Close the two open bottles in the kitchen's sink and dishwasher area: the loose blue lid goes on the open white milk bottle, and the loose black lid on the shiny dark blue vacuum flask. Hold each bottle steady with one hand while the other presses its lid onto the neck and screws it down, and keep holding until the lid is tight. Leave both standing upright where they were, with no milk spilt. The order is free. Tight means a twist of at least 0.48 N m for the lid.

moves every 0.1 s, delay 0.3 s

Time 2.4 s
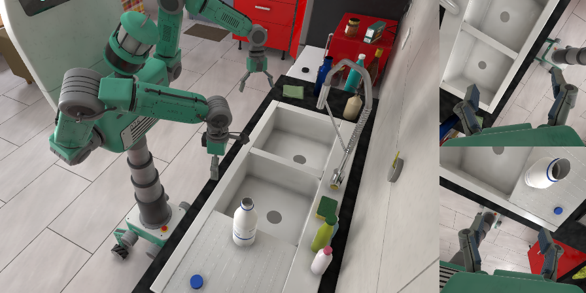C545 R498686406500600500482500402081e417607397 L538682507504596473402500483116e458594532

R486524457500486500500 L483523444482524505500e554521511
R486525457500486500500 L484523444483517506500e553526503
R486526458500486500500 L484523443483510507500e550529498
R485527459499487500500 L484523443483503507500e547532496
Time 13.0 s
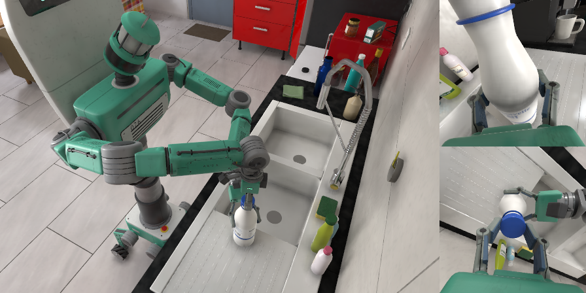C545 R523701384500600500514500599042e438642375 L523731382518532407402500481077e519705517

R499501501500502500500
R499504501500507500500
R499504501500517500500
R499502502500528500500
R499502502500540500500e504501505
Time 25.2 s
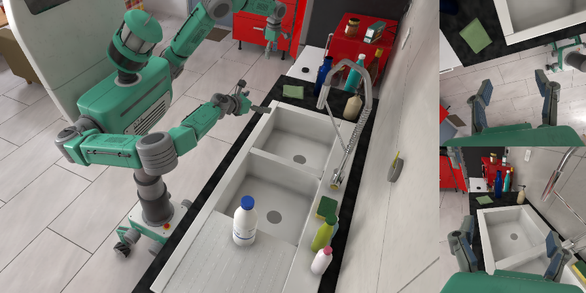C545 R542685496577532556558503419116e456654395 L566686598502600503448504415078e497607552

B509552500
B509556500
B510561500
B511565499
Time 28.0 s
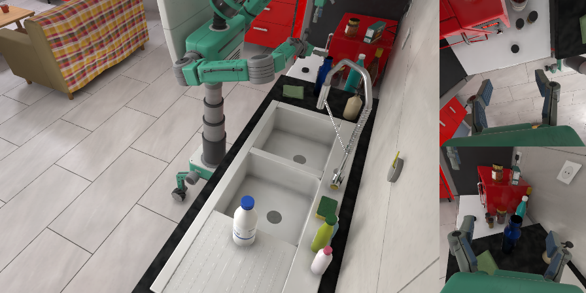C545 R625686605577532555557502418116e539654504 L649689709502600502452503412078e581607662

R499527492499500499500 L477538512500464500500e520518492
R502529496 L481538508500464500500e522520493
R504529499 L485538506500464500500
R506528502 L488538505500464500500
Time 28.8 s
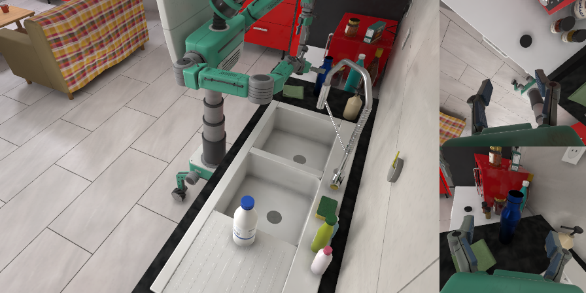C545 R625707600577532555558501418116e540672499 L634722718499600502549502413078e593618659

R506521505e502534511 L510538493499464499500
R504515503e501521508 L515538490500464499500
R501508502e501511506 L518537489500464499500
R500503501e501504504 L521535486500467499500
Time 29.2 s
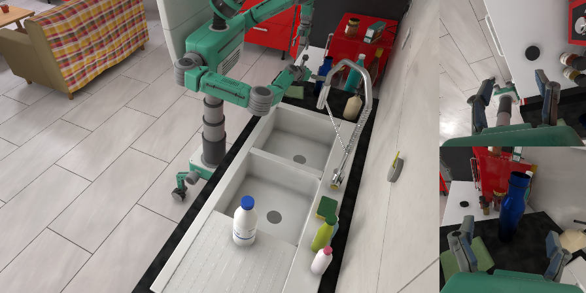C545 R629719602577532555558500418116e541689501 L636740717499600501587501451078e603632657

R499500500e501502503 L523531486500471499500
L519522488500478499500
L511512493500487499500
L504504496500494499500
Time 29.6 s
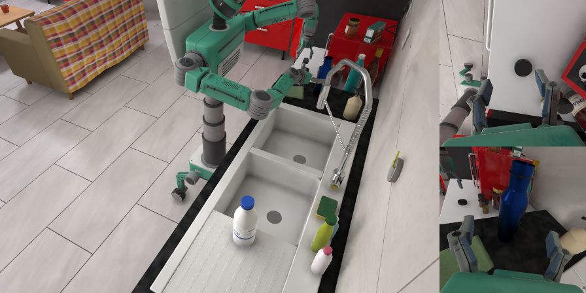C545 R631723603577532554557500418116e541696503 L645757712499600500600501501078e611649653

hold
hold
hold
L499498500
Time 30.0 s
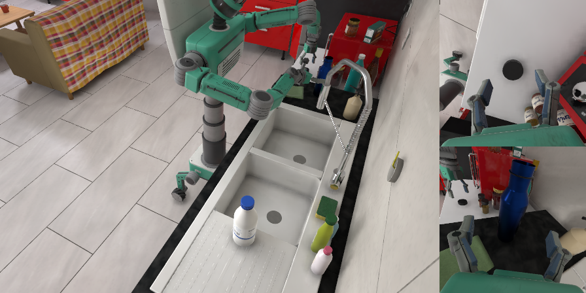C545 R631723603577532555558500418116e541696503 L650763709499600500598501519078e614657651

hold
hold
R499498499
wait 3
R503498504 L498501499
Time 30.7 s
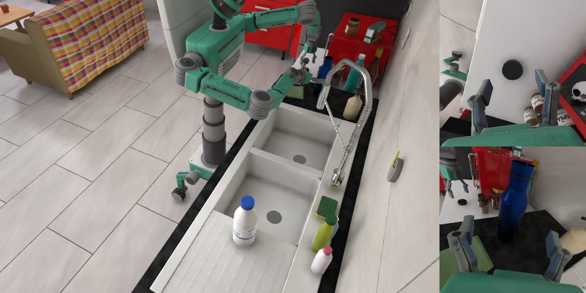C545 R631723603578532554557500418116e541696503 L650763709500600500598500519078e614657651

R509499509 L498505497
R519502517 L498512497
R528507522 L498518498
R532510523 L499519499
R530511522499500500500 L499516500
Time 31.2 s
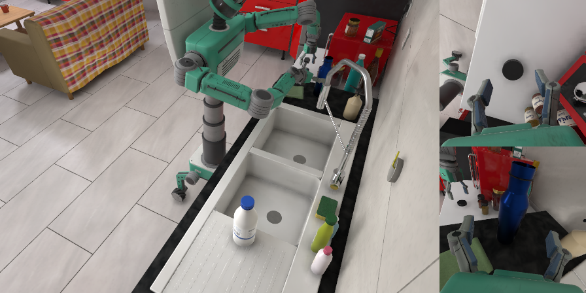C545 R634723606577532555558500418116e544696509 L650765709500600500598500519078e614658651

R523507517e509501538 L498512499
R515504511e505504529 L498507499
R508503505 L498503499
R503500502 L498501499500500499500
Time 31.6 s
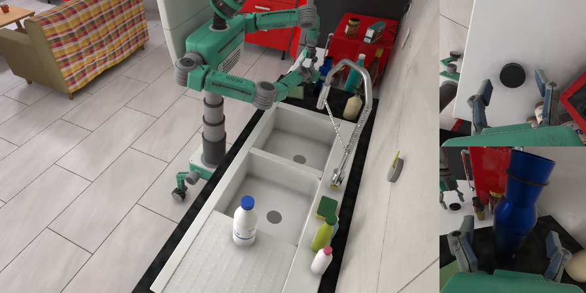C545 R647728615577533555558500418116e548696523 L650773708499600500598500519078e615662653

R500500500
hold
hold
L499498499500500500460
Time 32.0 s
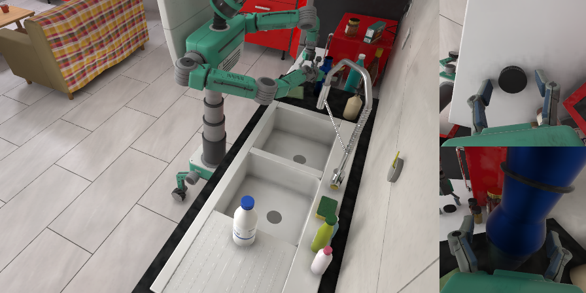C545 R652730619577533555558500418116e550697530 L650776708500600500598500519078e616664654

L499498499500500500460
L499498500500500500460
L499498500500500500460
L498498500500500500460
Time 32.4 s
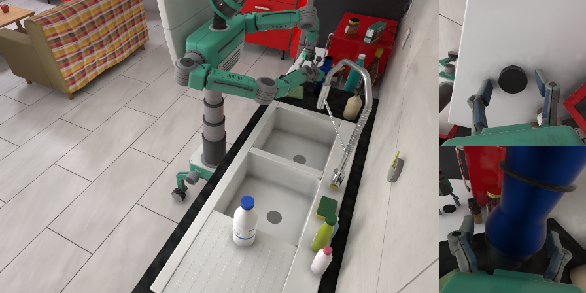C545 R652730619577533554558499418116e550697531 L650776708500600500598500519077e616664654

L498498500500500500490
L498498499500500500490
L499498499500500500490
hold
hold
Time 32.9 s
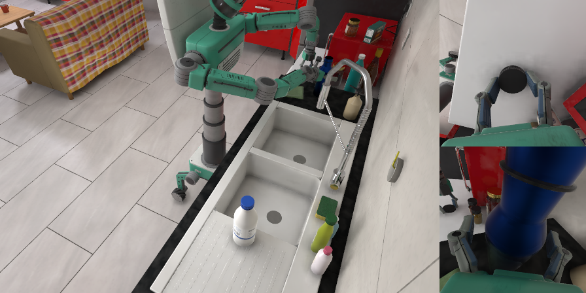C545 R652730619577533554558499418116e550697531 L650776708500600500598500519049e616664654

L498498500
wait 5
R497499500
hold
R497498499
R497498499
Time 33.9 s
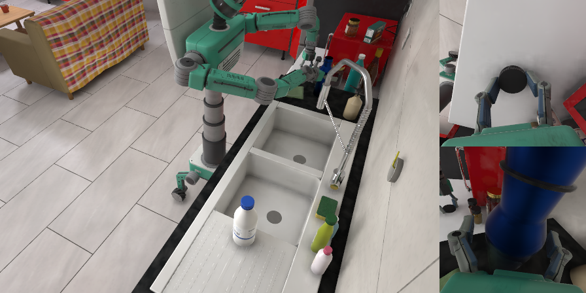C545 R652730619577533554558499418116e550697531 L650776708500600500598500519049e616664654

hold
L499496500e501506499
L499489500e500501499
L498478499e498493497
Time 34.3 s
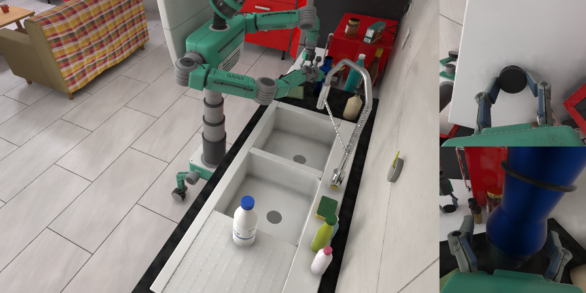C545 R652730619577533554558499418116e550697531 L650776708500600500598500519049e616664654

L498460497e494481492
L498445496e490471489
L498437493500500500500e486467486
L497436490e484469485
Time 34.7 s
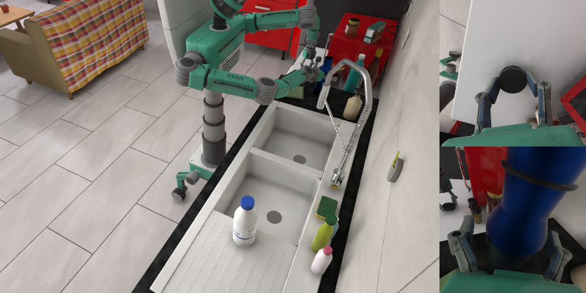C545 R652730619577533554558500418116e550697531 L650772708500600500598500519049e615662652

L497436487e482471483
L497436483e480473481
L496438478e478476480
L496444476e478478483
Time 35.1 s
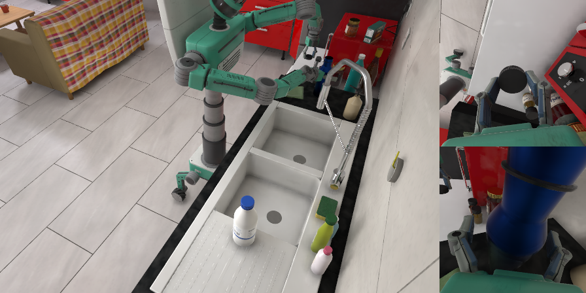C545 R652730619577533554558499418116e550697531 L650743705500600500598500519049e606642643

L497465484e484475501
L498487494e491473522
Le494474533
Le494476535
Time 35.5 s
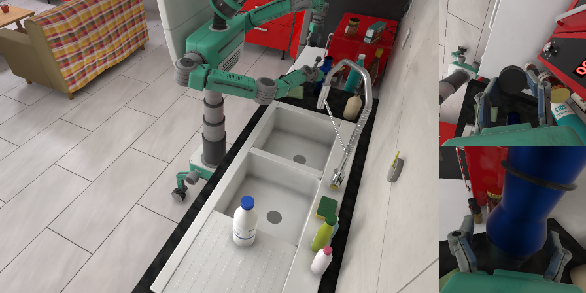C545 R652730619577533554558500418116e550697531 L649721697500600500598500519049e597633636

Le493479536
Le493482535
Le494486535
Le495488536
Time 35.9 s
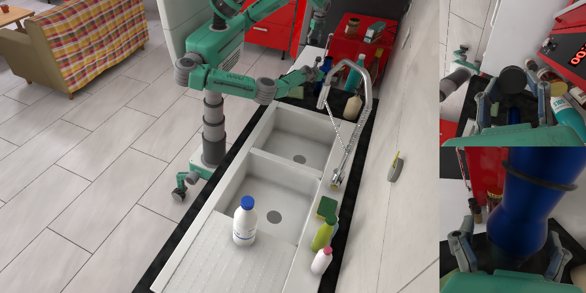C545 R652730619577533554558499418116e550697531 L649718696500600500598500519049e591618651

R498499499500500500460 L497490493e493490525
R498498499500500500460 L496470478500499500500e484487499
R497498499500500500460 L495454463500495500500e478487475
L494451453500486500500
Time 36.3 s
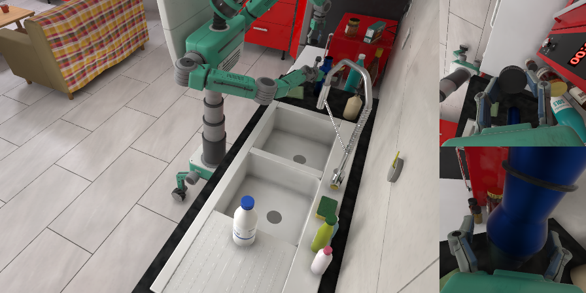C545 R652730619577533554558499418116e550697531 L649717695500600500598500519049e586611664

L493457448500478500500
R498499499501500500460 L493465444499474500500
R498499500500500500460 L493473442499472500500e484505460
R498498501500500500460 L493480440499470500500e486509461
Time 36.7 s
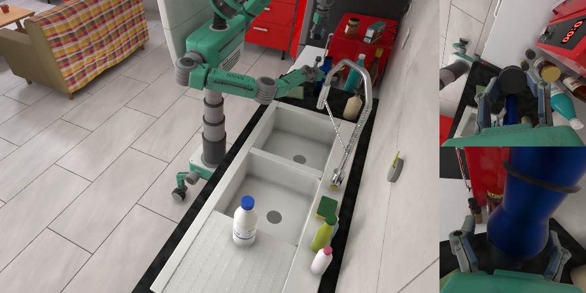C545 R652730619577533554558499418094e550697530 L647700679500600500594499533049e574605648

R498498501500500500460 L494486439499469500500e487509469
R498499500500500500490 L493493437499470500500e489505482
R498499500500500500490 L493497438499472500500e492504487
R498499500500500500490 L493501443499475500500e497505489
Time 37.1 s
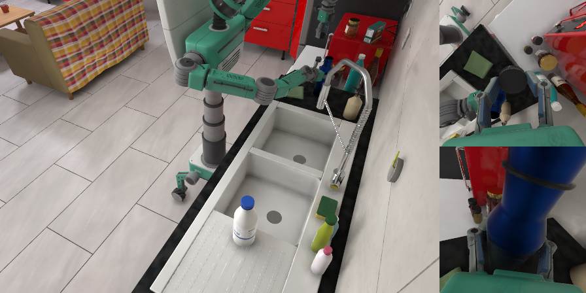C545 R652730619577533554558500418070e550697531 L645690657501600501576499565049e567607634

L494504452499480500500e501504494
L496504467500487500500e505502500
L498502481499493500500e507501503
L498500493e506501503
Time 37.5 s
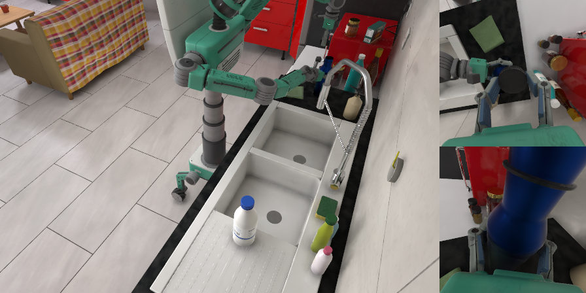C545 R652730619577532554558499418070e550697531 L643689630500600501542499591049e561608626

Le505501502
hold
hold
hold
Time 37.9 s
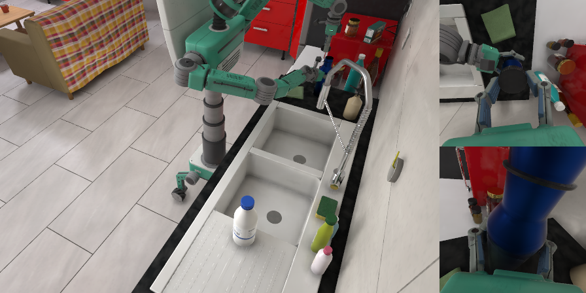C545 R652730619577533554558499418070e550697531 L642690620500600500530500595049e561608626

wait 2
L503500496
L509502493
L513506490
L514510489
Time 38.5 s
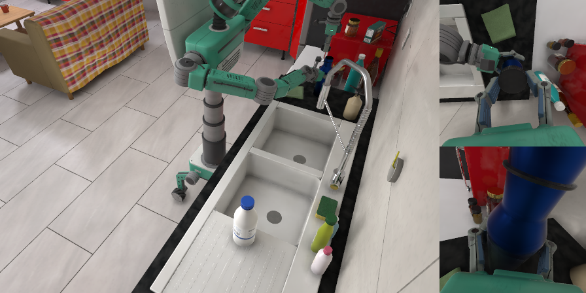C545 R652730619577533554558499418070e550697531 L642690620500600500531500595049e561609626

L509513492
L503513497
L499510499
L497508500
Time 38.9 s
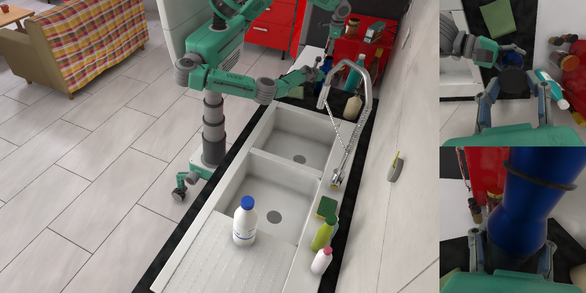C545 R652730619577533554558499418070e550697531 L648695616500600500531500595049e568613625

L498507500
L498506500501500500500
hold
hold
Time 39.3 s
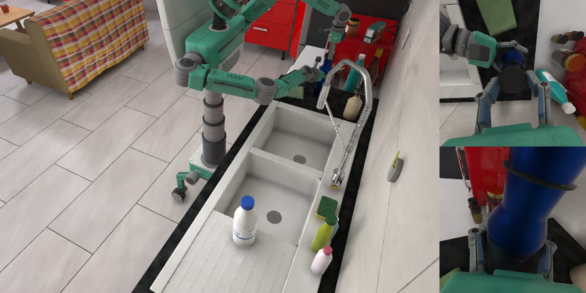C545 R652730619577533554558499418070e550697531 L649699616500600500531500595049e569614624

hold
L499501500500503500500
L499504499500507500500
L498504499500516500500
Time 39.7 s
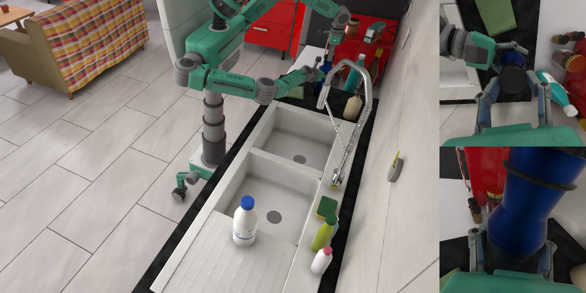C545 R652730619577533554558499418070e550697531 L649701616500600501531499595049e569615623

L498502500500528499500
L499503500500541500500
L499503499500550500500
L499503499500554500500
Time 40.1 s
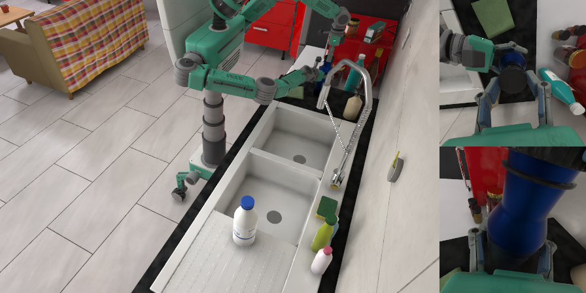C545 R652730619577533554558500418069e550697531 L649702616500600501542500591049e570614625

L499503499500556500500e516496528
L499502500500556500500
L499502500500556500500
L498502499500556500500
